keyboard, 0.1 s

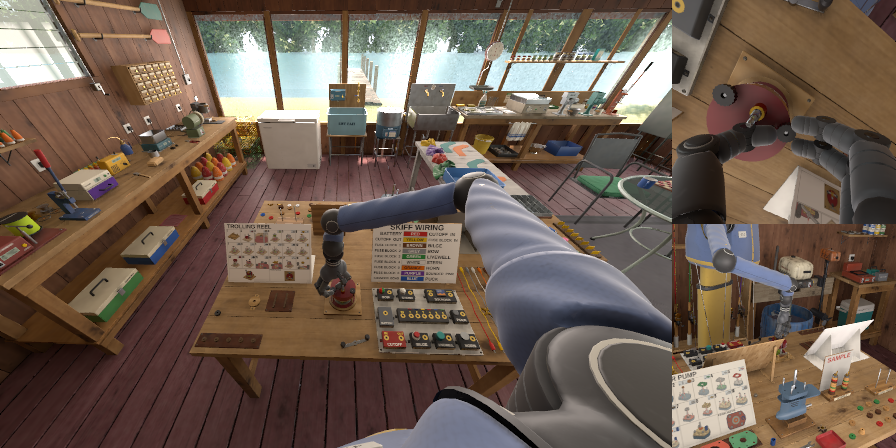R -12 832 566, 0 100 -1, -89 0 -46, 16, tips 0 -20 158, 15 18 159, -15 20 160. Base. Camera 934, 0 63 77, 100 0 0

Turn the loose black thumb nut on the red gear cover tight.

> a1 q10 z5
